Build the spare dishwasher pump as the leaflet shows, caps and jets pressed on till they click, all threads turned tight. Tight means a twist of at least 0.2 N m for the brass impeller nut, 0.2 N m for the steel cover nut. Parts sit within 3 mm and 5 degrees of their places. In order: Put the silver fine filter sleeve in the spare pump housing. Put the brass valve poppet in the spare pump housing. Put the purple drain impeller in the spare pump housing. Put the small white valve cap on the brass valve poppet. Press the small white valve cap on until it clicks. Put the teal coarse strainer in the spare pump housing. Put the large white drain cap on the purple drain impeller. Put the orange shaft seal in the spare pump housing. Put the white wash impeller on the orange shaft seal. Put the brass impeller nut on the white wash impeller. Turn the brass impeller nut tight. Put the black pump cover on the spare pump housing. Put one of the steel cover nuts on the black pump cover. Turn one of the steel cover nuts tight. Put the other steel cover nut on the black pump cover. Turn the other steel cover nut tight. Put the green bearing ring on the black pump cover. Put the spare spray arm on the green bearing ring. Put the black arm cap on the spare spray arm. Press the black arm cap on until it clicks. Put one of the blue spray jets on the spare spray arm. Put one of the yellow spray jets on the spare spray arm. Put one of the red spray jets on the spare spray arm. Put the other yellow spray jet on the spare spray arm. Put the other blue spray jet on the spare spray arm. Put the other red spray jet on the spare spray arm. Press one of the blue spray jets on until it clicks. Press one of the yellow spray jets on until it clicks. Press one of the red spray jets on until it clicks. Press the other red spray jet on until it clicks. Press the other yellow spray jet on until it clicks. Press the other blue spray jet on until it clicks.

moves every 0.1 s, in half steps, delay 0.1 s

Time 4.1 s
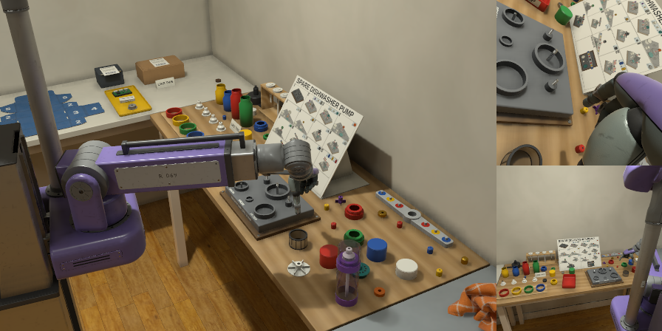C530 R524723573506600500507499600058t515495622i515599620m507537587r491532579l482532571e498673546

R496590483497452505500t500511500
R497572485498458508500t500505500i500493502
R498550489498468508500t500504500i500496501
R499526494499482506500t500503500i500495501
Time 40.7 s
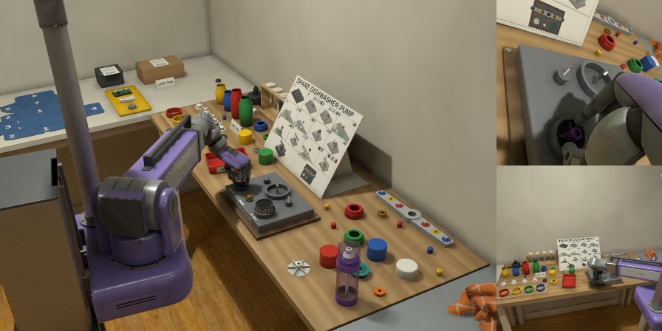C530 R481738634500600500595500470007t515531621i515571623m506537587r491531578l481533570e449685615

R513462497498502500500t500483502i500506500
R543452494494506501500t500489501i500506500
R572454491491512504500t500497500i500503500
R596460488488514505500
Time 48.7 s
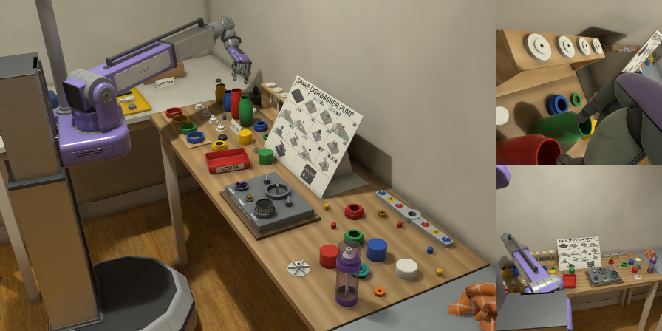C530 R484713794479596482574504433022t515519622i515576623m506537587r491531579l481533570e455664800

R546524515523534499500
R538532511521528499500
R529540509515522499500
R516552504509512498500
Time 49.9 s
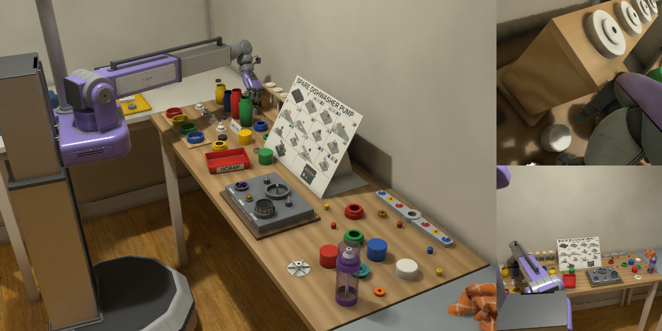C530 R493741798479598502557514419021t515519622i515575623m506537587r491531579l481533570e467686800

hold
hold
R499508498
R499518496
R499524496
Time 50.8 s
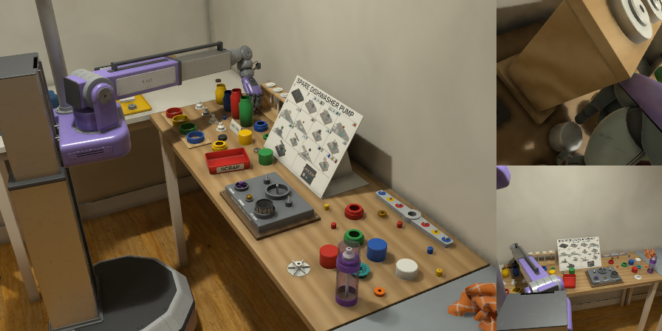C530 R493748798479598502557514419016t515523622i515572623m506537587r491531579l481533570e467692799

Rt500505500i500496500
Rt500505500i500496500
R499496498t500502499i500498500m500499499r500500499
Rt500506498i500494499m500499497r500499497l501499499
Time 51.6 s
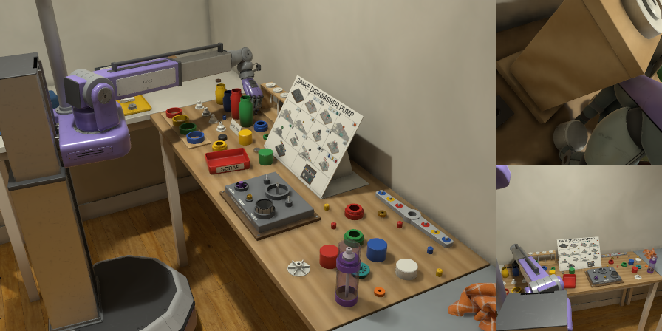C530 R493749798479598502557514419010t515527622i515570623m507535583r492530574l483532566e467692799

Rm500498496r500499496l501499496
Rm500499496r500499496l501499496
R499484498t501517495i502481496m500499496r500499496l500499496
R499460498t502523492i503475494m500499496r500499496
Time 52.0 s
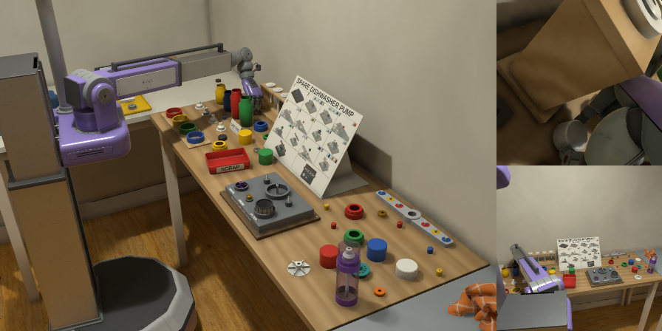C530 R493748798479598502557514419009t515527622i515569623m507533578r492529570l484531561e467691799

R499426498m500499496r500499496l500500497
R499398498t503524491m500499496r500500496
R494380499500498500500m500500496r500500496
R483372502500496500500i504476493
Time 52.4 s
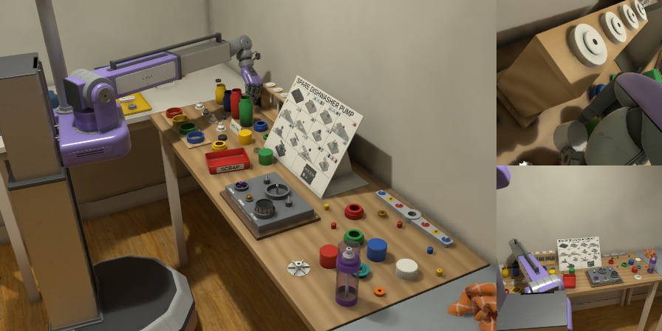C530 R493730798479598502558514420007t515528622i515569623m507532573r492528566l483531557e467676799

R459380509500492500500
R426400519500490500500t502523492i504475493m500500498r500500497
R395430527500490500500
R380462531500490502500
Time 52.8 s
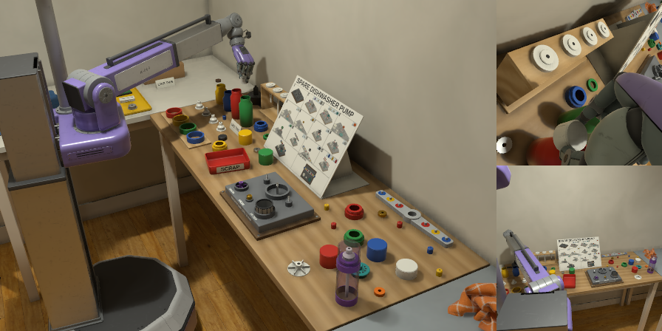C530 R480710802479598501563514423008t515527622i515569623m507532571r492528565l483531557e453658801

R380490531500490502500
R384512530500490502500
R402524522500492500500
R428524516500494500500
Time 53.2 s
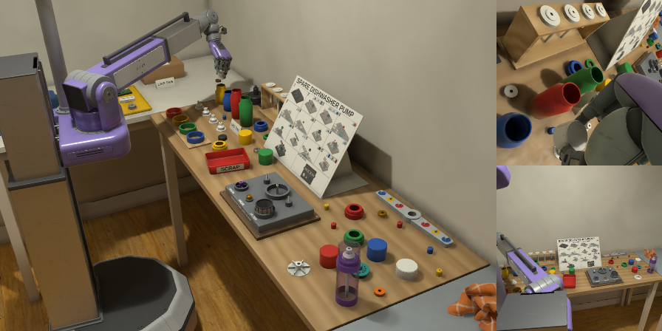C530 R457711808479598499568513427008t515527622i515569623m507532570r492528564l483531557e432660805

R456516510500496502500
R481506504
hold
hold
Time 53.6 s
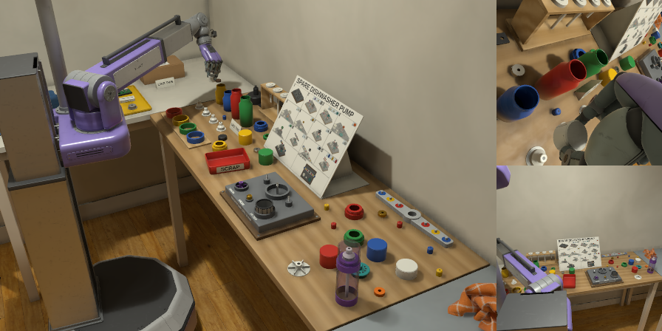C530 R451713809479598498569514429008t515527622i515569623m507532570r492528564l483531557e427661806

R500498498502500500500
hold
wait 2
B500497500
B500493500
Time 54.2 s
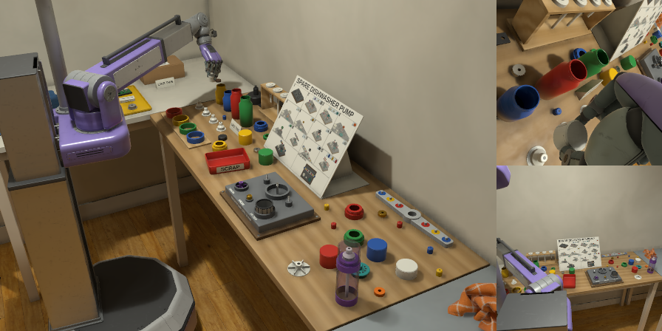C530 R451713810479598499569514429008t515527622i515569623m507532570r492528564l483531557e428661805

B500487500
B500482500
B499476500
B499471500
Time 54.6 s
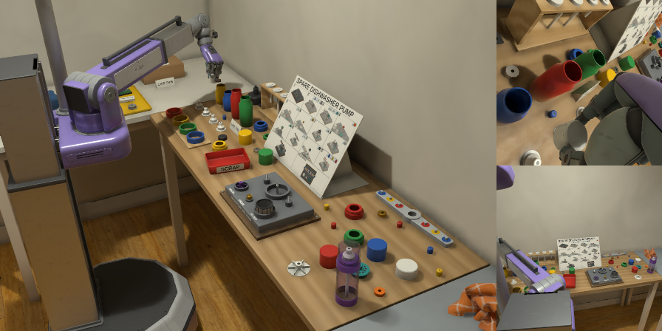C530 R453713804479598499569514429008t515527622i515569623m507532570r492528564l483531557e430661798

B499465500
Rt501523491 B499461499
B499456499
B499452500
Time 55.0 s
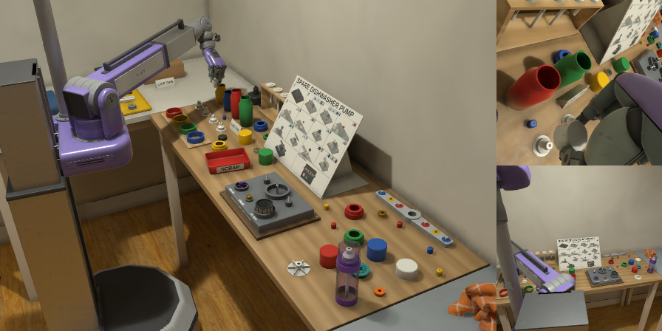C530 R457713789479598499569514429008t515528622i515569623m507532570r492528564l483531557e434661783

B499447500
B499443500
B499440500
B499437500
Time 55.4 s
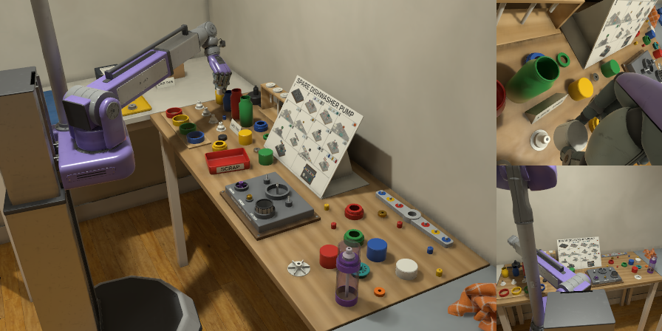C530 R463713768479598499569514429008t515528622i515569623m507532570r492528564l483531557e440661760

B499434499
B499431499
B499428500
B499425500
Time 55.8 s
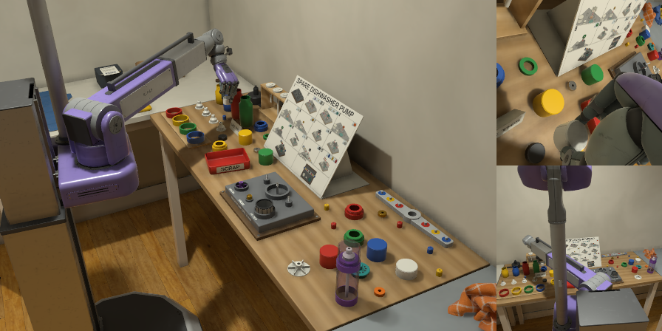C530 R471713741479598499569514429008t515528622i515569623m507532570r492528564l483531557e448661733

B498425499
B498423499
B498422500
B499422500
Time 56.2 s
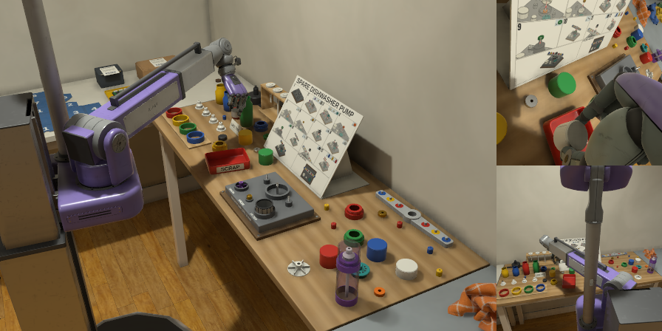C530 R480713710479598499568514428008t515528622i515569623m507532570r492528564l483531557e457661702

B499423499
B499422499
B498424500
B498424500
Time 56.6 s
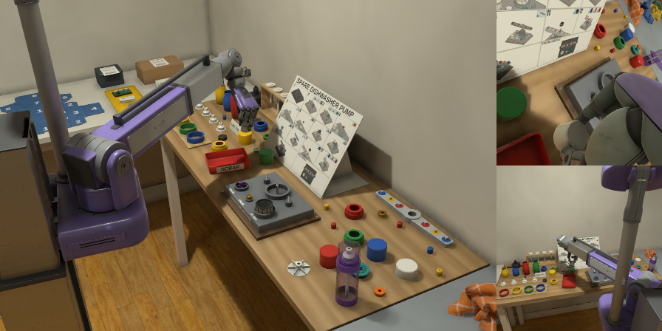C530 R489713679478598499568514428008t515528622i515569623m507532570r492528564l483531557e466661671

B498425500
B499428499
B499430499
B499432500
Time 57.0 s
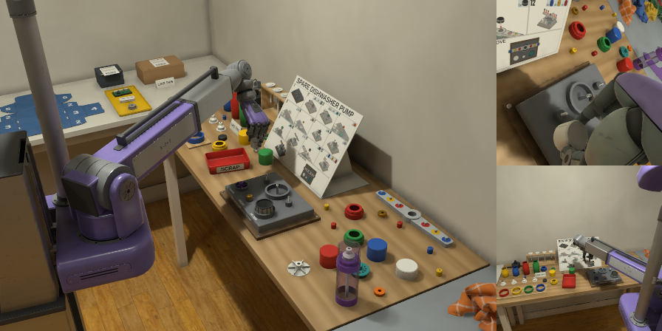C530 R497713649479598499568514428008t515528622i515569623m507532570r492528564l483531557e475661642

B499436500
B499439500
B499443499
B499446500
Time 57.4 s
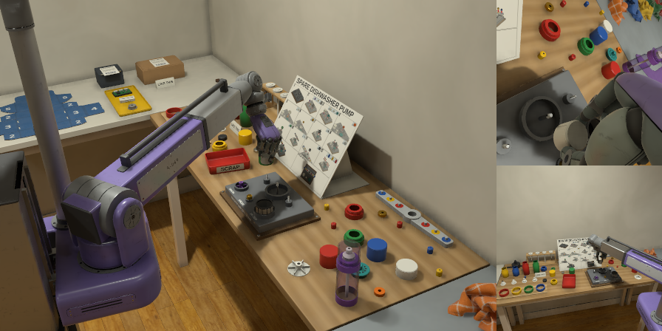C530 R505713623479598499568514428008t515528622i515569623m507532570r492528564l483531557e481661617

B499451500
B499455500
B499460499
B499464500
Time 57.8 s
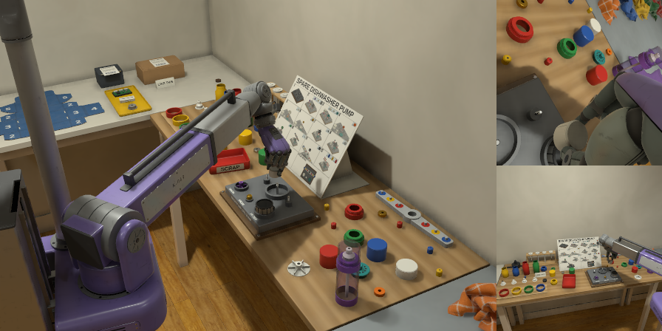C530 R510713604479598499568514428008t515528622i515569623m507532570r492528564l483531557e487661598

B499470500
B500475500
B500480500
Rt502522492 B500486500
